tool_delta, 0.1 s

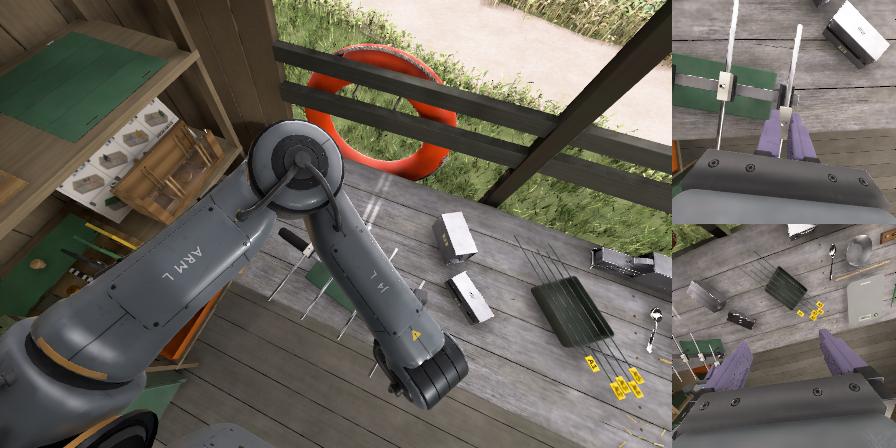R 633 309 72, 0 100 2, 87 1 -49, 94. L 148 645 55, 21 93 30, 81 1 -59, 15. Base. Camera 797, 0 90 44, 100 0 0

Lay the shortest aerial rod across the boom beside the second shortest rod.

L505500502500500500485
